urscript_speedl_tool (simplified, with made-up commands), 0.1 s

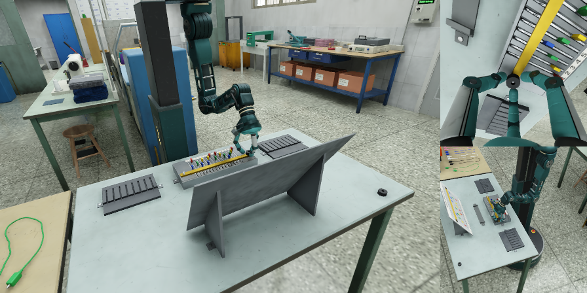R 90 497 862, 0 100 0, -35 0 94, 30, tips 0 -23 153, 20 12 152, -20 12 152. Base. Camera 1375, -3 48 88, 100 6 0

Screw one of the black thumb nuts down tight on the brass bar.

speedl(in_tool([0.000, 0.000, 0.000, 0.00, 0.00, 0.00]), a=5)
rq_move(216)
set_thumb([0.000, 0.019, 0.000])
set_index([-0.020, -0.012, 0.001])
set_middle([0.020, -0.012, 0.000])
set_base([0.000, 0.000, 0.00])
